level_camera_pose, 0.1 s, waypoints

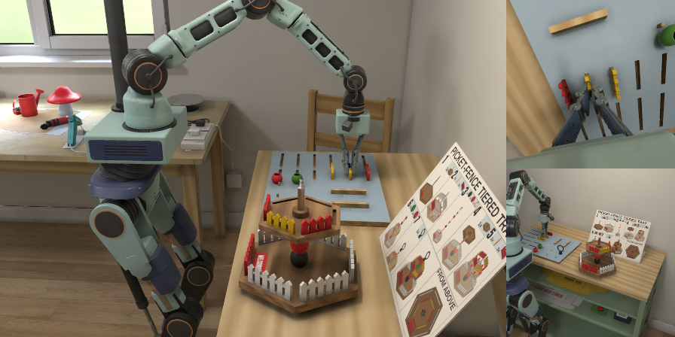R 286 659 1454, 1 100 1, -99 1 10, 6. Base. Camera 701, -1 41 91, 100 2 0
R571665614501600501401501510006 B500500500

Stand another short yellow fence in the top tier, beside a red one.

R571658611500600500400500510000
